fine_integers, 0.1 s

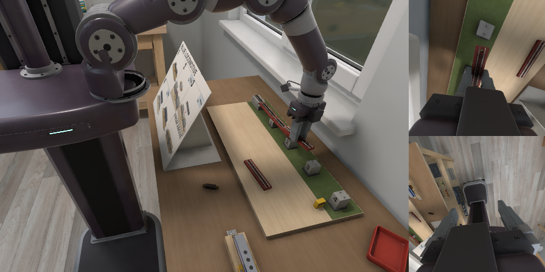R 343 -67 384, 0 0 -100, 0 -100 0, 94. L 71 690 92, 4 -2 -100, 17 -99 2, 25. Base. Camera 575 257 576, -75 19 -64, 24 97 1
34268,-6660,38430,31405,1,-7,9400,7094,68959,9207,31104,2600,546,2483,0,0,0

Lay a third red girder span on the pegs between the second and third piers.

34277,-6659,38422,31401,0,-7,9400,9447,69994,8679,31335,420,685,1483,-8,1,1
